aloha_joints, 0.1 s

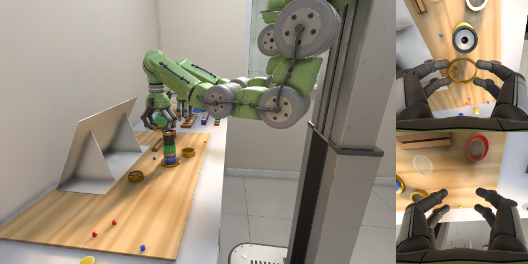R joints 20 -12 81 44 62 -150 134, 486 -345 949, 0 0 -100, -4 -100 0, 52, tips 18 -34 146, 18 34 147, -18 34 147, -18 -34 147. L joints -28 9 66 40 113 155 125, 516 -34 981, 1 0 -100, -96 28 -1, 43, tips 18 31 131, 18 -28 130, -18 -27 130, -18 29 131. Torso joints 719. Base. Camera 232 729 1260, 16 -93 -34, -99 -16 -2
[-0.490, 0.166, 1.158, 0.701, 1.977, 2.714, 2.183, 0.34, 0.018, 0.031, 0.131, 0.018, -0.028, 0.130, -0.018, -0.027, 0.130, -0.018, 0.029, 0.131, 0.348, -0.208, 1.414, 0.772, 1.076, -2.613, 2.334, 0.41, 0.018, -0.034, 0.146, 0.018, 0.034, 0.147, -0.018, 0.034, 0.147, -0.018, -0.034, 0.147, 0.719, 0.000, 0.000, 0.000]

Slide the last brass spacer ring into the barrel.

[-0.564, 0.216, 1.144, 0.676, 1.955, 2.750, 2.207, 0.22, 0.018, 0.027, 0.130, 0.018, -0.021, 0.127, -0.018, -0.020, 0.128, -0.018, 0.020, 0.128, 0.348, -0.208, 1.415, 0.772, 1.076, -2.612, 2.335, 0.41, 0.018, -0.034, 0.146, 0.018, 0.034, 0.147, -0.018, 0.034, 0.146, -0.018, -0.034, 0.146, 0.719, 0.000, 0.000, 0.000]
